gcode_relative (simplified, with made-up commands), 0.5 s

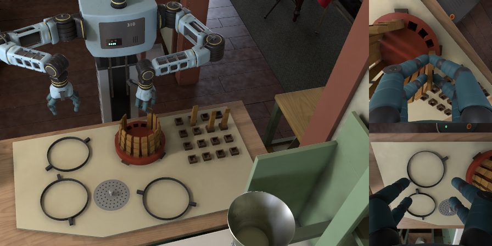R 393 -292 1139, 0 0 -100, 0 100 0, 65, tips 19 -40 131, 19 40 131, -19 41 131, -19 -40 131. L 377 43 1039, 1 1 -100, -70 72 1, 0, tips 19 5 130, 19 -9 130, -19 -11 131, -19 10 131. Base. Camera 1637 -260 2455, -61 24 -76, 28 96 7

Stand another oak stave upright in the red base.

T1 G91 G1 X0.0 Y0.0 Z0.0 A0.0 B0.0 C0.0 S64.1
T2 G91 G1 X0.7 Y0.6 Z-12.5
